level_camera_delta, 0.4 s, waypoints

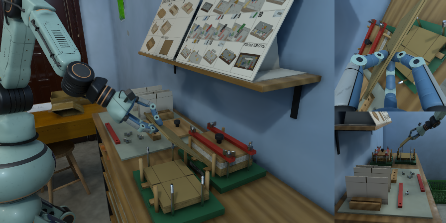R -45 281 637, 81 59 2, -57 78 -26, 3, tips 0 -13 147, 5 5 146, -7 5 145. Base. Camera 513, -1 35 94, 100 4 0

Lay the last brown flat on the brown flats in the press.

R503505476500505500497t501513493i488492492m511493493 B500500500
